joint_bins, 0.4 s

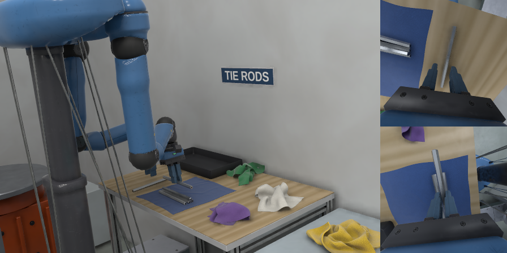R joints -42 -4 106 -8 -109 -49, 323 -38 953, 0 -18 -98, -100 3 0, 12. L joints -3 -14 111 0 -97 5, 350 204 926, 0 0 -100, -5 100 0, 31. Torso joints 845. Base. Camera -632 -1452 1544, 58 78 -22, 79 -61 -9

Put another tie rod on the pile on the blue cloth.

115 143 94 130 145 143 0 135 130 101 128 154 123 85 128 128 128 128
